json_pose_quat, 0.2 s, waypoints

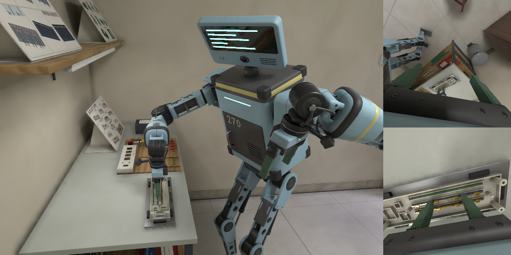R 477 -110 37, 0 0 -100, -41 -91 0, 62. L 340 401 363, 5 -25 -97, 98 18 0, 110. Base. Camera 881 819 715, -49 -79 -35, -85 52 2
{"right": {"position": [0.477, -0.110, 0.037], "rotation": [0.002, 0.978, -0.209, -0.001], "gripper": 0.062}, "left": {"position": [0.340, 0.401, 0.363], "rotation": [0.097, 0.633, 0.764, -0.081], "gripper": 0.110}, "base": [0.000, 0.000, 0.000]}

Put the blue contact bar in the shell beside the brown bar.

{"right": {"position": [0.477, -0.109, 0.036], "rotation": [0.003, 0.978, -0.208, -0.002], "gripper": 0.069}, "left": {"position": [0.341, 0.401, 0.363]}}
